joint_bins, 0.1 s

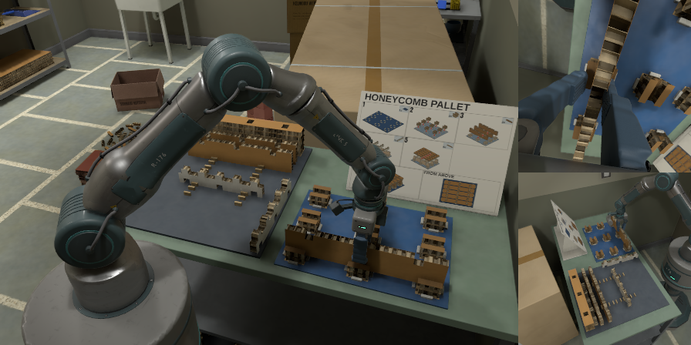R joints 64 43 96 1 41 35, 291 -527 78, 1 0 -100, 99 -16 1, 29. Torso joints 186. Base. Camera -500 -481 872, 79 20 -58, 22 -98 -5

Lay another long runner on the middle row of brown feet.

128 127 128 128 129 128 82 128 128 128 128
